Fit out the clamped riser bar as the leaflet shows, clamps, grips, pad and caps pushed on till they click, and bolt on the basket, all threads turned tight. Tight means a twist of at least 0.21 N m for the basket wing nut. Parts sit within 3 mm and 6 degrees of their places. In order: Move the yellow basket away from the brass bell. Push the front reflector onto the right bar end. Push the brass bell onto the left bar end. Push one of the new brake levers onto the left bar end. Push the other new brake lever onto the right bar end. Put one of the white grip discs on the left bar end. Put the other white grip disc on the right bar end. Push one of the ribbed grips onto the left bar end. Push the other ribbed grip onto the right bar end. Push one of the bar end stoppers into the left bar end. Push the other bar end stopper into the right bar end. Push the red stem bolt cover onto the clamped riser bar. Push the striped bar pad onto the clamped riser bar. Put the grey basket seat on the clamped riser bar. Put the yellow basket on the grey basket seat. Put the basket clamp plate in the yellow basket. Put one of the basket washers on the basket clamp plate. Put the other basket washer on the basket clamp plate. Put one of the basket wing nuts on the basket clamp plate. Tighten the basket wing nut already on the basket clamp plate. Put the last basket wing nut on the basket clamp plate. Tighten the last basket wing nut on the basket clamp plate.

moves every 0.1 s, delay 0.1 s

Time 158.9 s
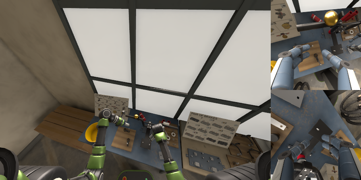C544 R541725323471595489419470450032t500475645i512524647m488524647e557661236 L480692344531589533581493441032t500525646i512476647m488476647e445660253

L504528480522534525500
L504527479520536525500
L503526479518537525500
L503525479516538525500
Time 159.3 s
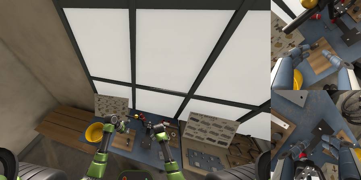C544 R543725324471595491419471450032t500475645i512524647m488524647e557661235 L481701339522587544553528420032t500525646i512476647m488476647e446661245

L502525479514539524500
L502524479511539524500
L502523479509540524500
L501521479508541523500
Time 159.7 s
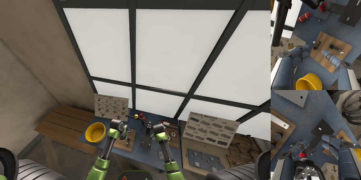C544 R543725324472595491419471450032t500475645i512524647m488524647e557661235 L481709333518585549508548413032t500525646i512476647m488476647e444661240

L501521479506541523500
L501520479505541523500
L501520479503541523500
L500519479502542523500
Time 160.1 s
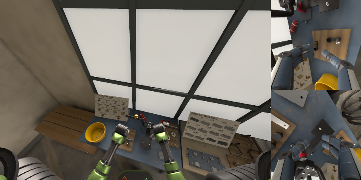C544 R543725324472595491419471450032t500475645i512524647m488524647e557661235 L482716327518586547459550424032t500525646i512476647m488476647e442661237

L500519479500542523500
L500518480499542523500
L500517480498541523500
L499516481497541523500
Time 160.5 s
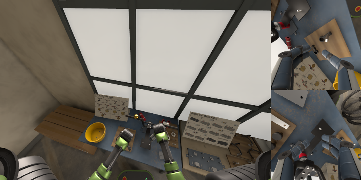C544 R543725324472595491419471450032t500475645i512524647m488524647e557661235 L482722321516590539420536451032t500525646i512476647m488476647e440660235

L499516480496541523500
L499516480495541524500
L499515481495539523500
L499510486496529517500
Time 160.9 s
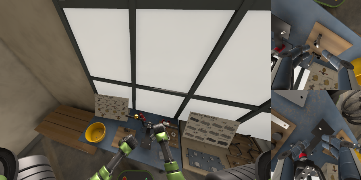C544 R543725324472595491419471450032t500475645i512524647m488524647e557661235 L482727315509595530401512490032t500525646i512476647m488476647e439660235

L499506491498517510500
L499502496
hold
hold
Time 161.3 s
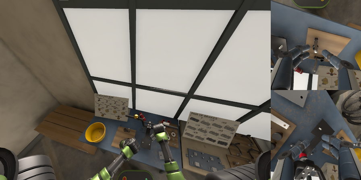C544 R543725324472595491419471450032t500475645i512524647m488524647e557661235 L481729312503596526400500509032t500525646i512476647m488476647e438660236

hold
L500512503
L501525507
L501538512
L502544514500499500500
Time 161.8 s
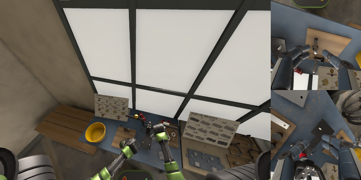C544 R543725324472595491419471450032t500475645i512524647m488524647e557661235 L481732313503596526400500510032t500525646i512476647m488476647e438660236

L502545515
L501544513
L500537510
L500530507
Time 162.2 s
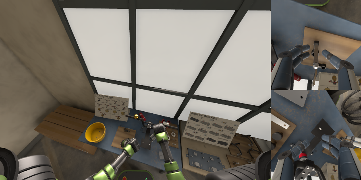C544 R543725324472595491419471450032t500475645i512524647m488524647e557661235 L482745318502597526400500509032t500525646i512476647m488476647e444661242

L500519504
hold
hold
hold
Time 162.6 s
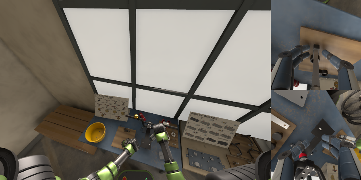C544 R543725324472595491419471450032t500475645i512524647m488524647e557661235 L482753320503597526400500509032t500525646i512476646m488476647e447661245

hold
Li500499501
Lt500496500i500502501m500505500
Lt500495500i500503501
Lt500495500m500506500
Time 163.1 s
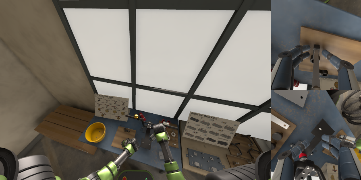C544 R543725324472595491419471450032t500475645i512524647m488524647e557661235 L482753320503597526400501509031t500524646i512477646m488477647e447661246

Lt500495500i500504501m500506500
Lt500495500i500504500m500506500
Lt500495500i500505500m500506500
Lt500495500i500505500m500506500
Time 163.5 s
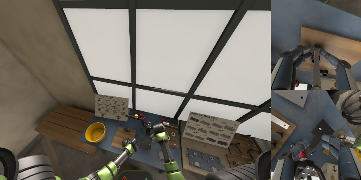C544 R542725324472595491419471450032t500475645i512524647m488524647e557661236 L482753320503597526400501509020t500518646i512479647m488484647e447661246

Lt500499500m500503500
Li500505500m500501499
hold
Li500505500
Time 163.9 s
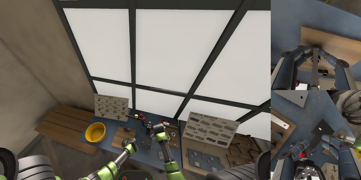C544 R542725324472595491419471450032t500475645i512524647m488524647e557661235 L482753320503597526400501509015t500516646i512481646m488486647e447661246

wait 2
Li500505500
Li500502500
Lt500486494i500509497m500510496
Lt500474486i500519492m500520491
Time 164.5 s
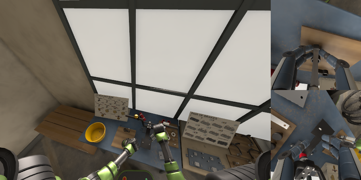C544 R542725324472595491419471450032t500475645i512524647m488524647e557661235 L482753320503597526400501509014t500516646i512484647m488486647e447661246

Lt500466479i500527487m500528486
Lt500469480m500528485
Lt500470482i500527487
Lt500471482m500529485
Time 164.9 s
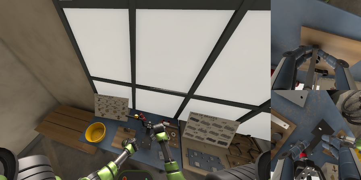C544 R542725324472595491419471450032t500475645i512524647m488524647e557661235 L482753320503597526400501509009t500512643i512485646m488486646e447661246

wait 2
L498489500499499500500
L497477503497497498500
L493469512492492492500t500473485i500525488m500527486
L488468521486487485500t500478489i500521491m500523489
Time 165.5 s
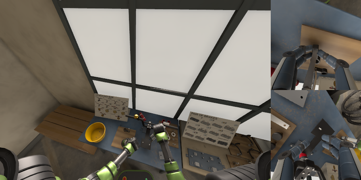C544 R543725324472595491419471450032t500475645i512524647m488524647e557661235 L482750320503597524400502507009t500512643i512485646m488486646e447661245

L483470528481483478500t500480491i500519492m500522490
L481471533480483473500t500480490
L479470535481485469500
L478469536484488465500
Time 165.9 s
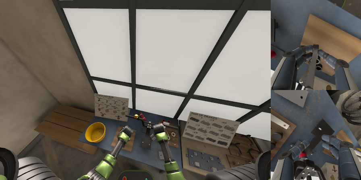C544 R543725324472595491419471450032t500475645i512524647m488524647e557661235 L477741328522597508403523488010t500513644i512485646m488486646e448661249

L478466536487491461500
L478464537491494458500
L479462538497497457500
L479461537501499456500
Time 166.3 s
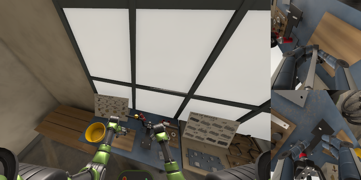C544 R543725324472595491419471450032t500475645i512524647m488524647e557661235 L472731339559581499422557474010t500513644i512485646m488487646e447660258

L480459537506500456500
L481458536509500456500t500478489i500520491m500523489
L483456535513501457500t500479490i500519492m500521490
L486455532516502458500t500478489i500520491m500523489
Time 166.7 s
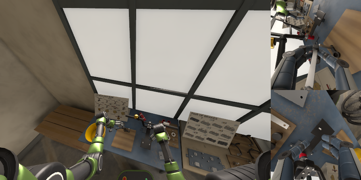C544 R543725324472595491419471450032t500475645i512524647m488524647e557661235 L468718350589546501456587477010t500513644i512485646m488487646e441657269

L494456528518504462500
L500459523518506467500t500480490i500519492m500521490
L503470516514505478500
hold
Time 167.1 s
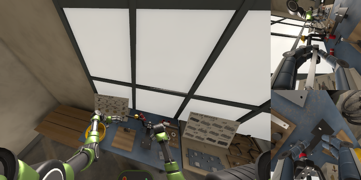C544 R543725324472595491419471450032t500475645i512524647m488524647e557661235 L466704359600507501493600495010t500513644i512485646m488487646e435653280

L502492503504501495500
hold
hold
hold
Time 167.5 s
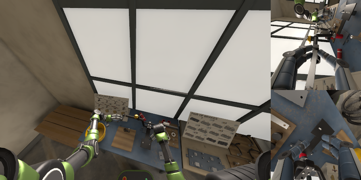C544 R543725324472595491419471450032t500475645i512524647m488524647e557661235 L466701361600500500500600500010t500513644i512485646m488487646e433651284

L504500499502500495500
L508500500505500490500
L510501499505500490500
L510500498
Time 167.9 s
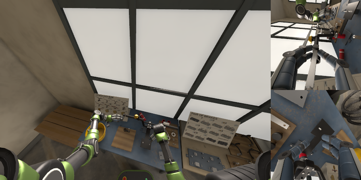C544 R543725324472595491419471450032t500475645i512524647m488524647e557661235 L468701361600494499506600503010t500513644i512485646m488487646e433650285

L508500497
L508499497
L510499496
L511499496
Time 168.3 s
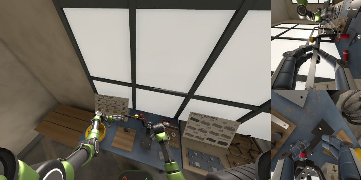C544 R543725324472595491419471450032t500475645i512524647m488524647e557661235 L470701360600491499509599505010t500513644i512485646m488487646e434650285

L509499496
hold
hold
hold
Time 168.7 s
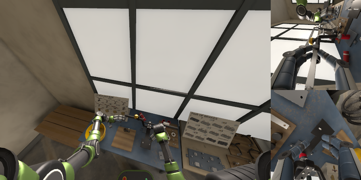C544 R543725324472595491419471450032t500475645i512524647m488524647e557661235 L472701360600491500509599505010t500513644i512485646m488487646e435651284

hold
L505499497t500480491i500520491m500522489
L509499496500501500500
L512499496
L512499496
hold
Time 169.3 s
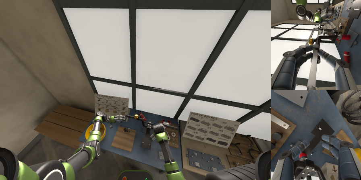C544 R543725324472595491419471450032t500475645i512524647m488524647e557661235 L474701359600491499509599505010t500513644i512486646m488487646e436651283

hold
L502499498
hold
hold
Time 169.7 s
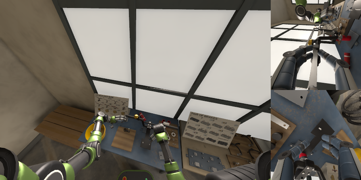C544 R543725324472595491419471450032t500475645i512524647m488524647e557661235 L476701359600491499509599505010t500514645i512486646m488487646e437652282

L503499499501502501500
L506498498501503503500
L516498496502503504500
L525498493
L534499490501501502500
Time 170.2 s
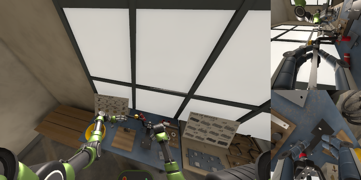C544 R543725324472595491419471450032t500475645i512524647m488524647e557661235 L478701358600493497507600505010t500514645i512486646m488487646e437652282

L538499488
L541499488
L541499488
L536499489t500476488i500521490m500523489
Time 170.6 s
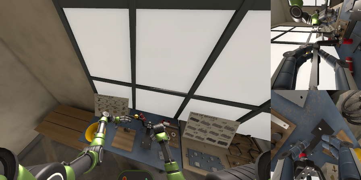C544 R543725324472595491419471450032t500475645i512524647m488524647e557661235 L488701356600495496506600506010t500514645i512486646m488487646e441654277

L528499491t500473486i500524488m500526487
L518499494t500470483i500526486m500528485
hold
hold
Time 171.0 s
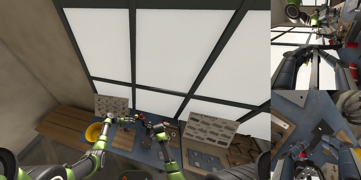C544 R543725324472595491419471450032t500475645i512524647m488524647e557661235 L498701353600495496506600506009t500513645i512486646m488488646e444656273

hold
hold
L503499498499500501500t500472485i500524488m500526487
L506499498498499502500t500478489i500520490m500521489
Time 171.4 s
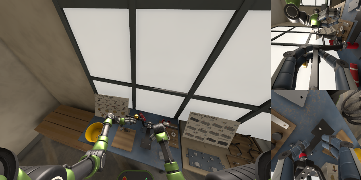C544 R543725324472595491419471450032t500475645i512524647m488524647e557661235 L499701353600495496506600506009t500513645i512486645m488488646e445656273

L508498497497498503500t500483493i500516493m500517492
L509498497497498503500t500489497i500511496m500513495
L511498496496498503500t500494498i500507497m500509497
L512498496496498503500t500495499i500505498m500507498
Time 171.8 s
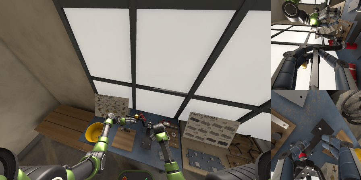C544 R543725324472595491419471450032t500475645i512524647m488524647e558661235 L501701352600497498503600503010t500514645i512486645m488487646e446657271

L511499497t500496499i500503499m500506498
Lt500496499i500501500m500504499
L508500498t500496499
Lt500497499i500500501m500503499
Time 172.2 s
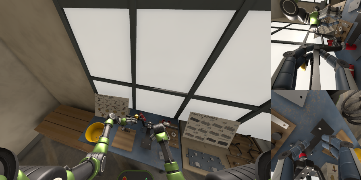C544 R543725324472595491419471450032t500475645i512524647m488524647e557661235 L502701352600499499501600500012t500516646i512486645m488487646e446657270

hold
Lm500502500
Lt500494498i500503499m500505499
L506499499501501500500t500484493i500511495m500513495
L509499499501502499500t500473485i500520490m500523489
L513499499t500467480i500525487m500528486
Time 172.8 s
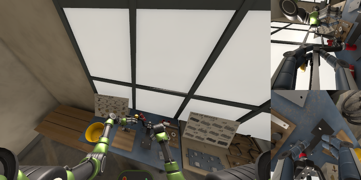C544 R543725324472595491419471450032t500475645i512524647m488524647e557661235 L503701352600499499501600500011t500515645i512486646m488487646e446657270

L517499499501501499500
L517499499
L515498499t500468480m500526487
L509498499
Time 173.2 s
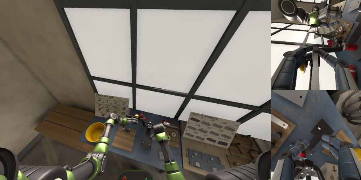C544 R543725324472596491419471450032t500475645i512524647m488524647e559661235 L505701352600499499501600501009t500513644i512487645m488487645e448657270

L502498499
L498498500
L496498500
hold
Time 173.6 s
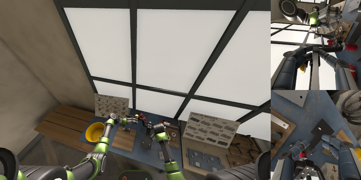C544 R543725324472595491419471450032t500475645i512524647m488524647e558661235 L504701352600499499501600501009t500513644i512487645m488487645e447657270

hold
hold
hold
L499499500t500483492i500512495m500514495
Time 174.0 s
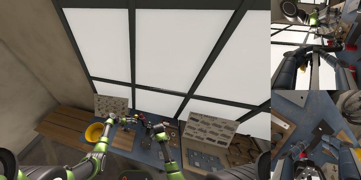C544 R542725324472595491419471450032t500475645i512524647m488524647e557661235 L502701352600499498501600501009t500513644i512487645m488487645e445657271

Lt500499500i500501500m500501500
Lt500501500i500499500m500499500
Lt500502500i500497500m500497500
Lt500503499i500497499m500496499
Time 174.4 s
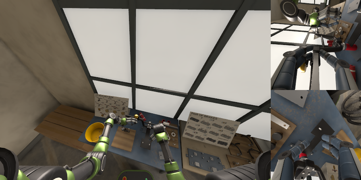C544 R543725324472595491419471450032t500475645i512524647m488524647e557661235 L502701352600499498501600501013t500516645i512486646m488486646e445657271

L499499499500500500500t500506500i500494500m500493500
Lt500507500i500494500m500491500
Lt500505501i500495501m500490501
Li500497501m500492501
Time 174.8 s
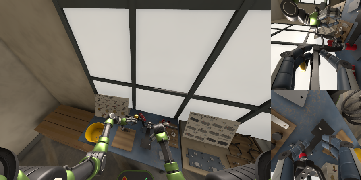C544 R543725324472595491419471450032t500475645i512524647m488524647e557661235 L502701352600499498501600501023t500521645i512481646m488481645e445657271

Lm500493502
Lm500495501
Li500499500
hold
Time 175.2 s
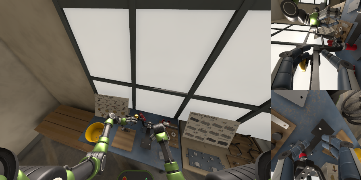C544 R543725324472595491419471450032t500475645i512524647m488524647e557661235 L502701352600499498501600501031t500524645i512478646m488475647e445657271

Lm500500501
hold
Lm500502500
Lm500503500
R493500500502497499500 L496500495t500509500i500491500m500493499
R481502502505492498500 L487500488t500512500i500488500m500489499
R467504505508487497500 L480497478501499500500i500490500m500488499
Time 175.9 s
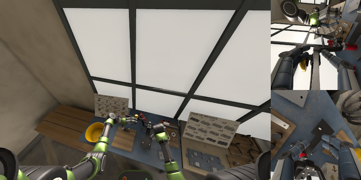C544 R542725324472595491419471449032t500475645i512524647m488524647e557661235 L502701352600499498501600502034t500525645i512476647m488473647e445657271

R456505507510483496500 L478491470504498501500m500495500
R448506507511481496500 L479480469509497501500m500501500
R444506508512480497500 L482468474513495502500
R440508509513480498500 L486456486517495502500
